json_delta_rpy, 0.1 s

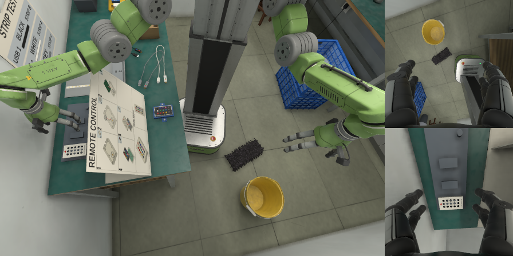R 425 -590 901, 1 0 -100, -23 97 0, 101, tips 18 -59 147, 18 58 147, -18 58 147, -18 -58 147. L 425 340 1020, 1 0 -100, 0 -100 0, 126, tips 18 74 147, 18 -74 147, -18 -74 147, -18 74 147. Base. Camera 657 -87 1584, -40 2 -92, -11 99 8

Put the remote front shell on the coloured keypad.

{"right": {"position": {"x": 2.7, "y": 0.4, "z": -1.0}, "rotation": {"roll": 0.0, "pitch": 0.2, "yaw": 0.0}}, "left": {"position": {"x": 3.0, "y": 0.5, "z": -1.4}, "rotation": {"roll": 0.0, "pitch": 0.2, "yaw": 0.0}}, "base": {"forward": 13.9, "left": 2.4, "turn_left": 0.8}}
